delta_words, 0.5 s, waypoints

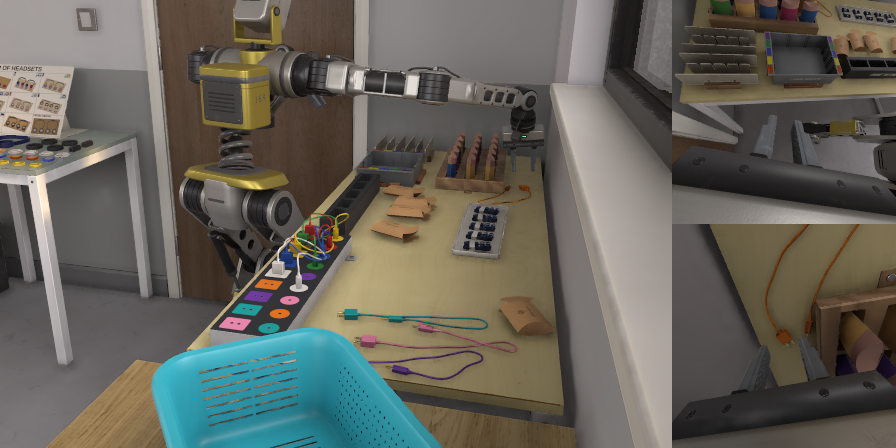R 544 493 1842, 15 97 18, -96 11 24, 41. L -54 371 2200, 57 74 -35, -52 0 -85, 22. Base. Camera 1320, 0 34 94, 100 0 0

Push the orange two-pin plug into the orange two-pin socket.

R right 14 down 54 away 20 tipaway 18 ccw 2 tipright 3 L right 0
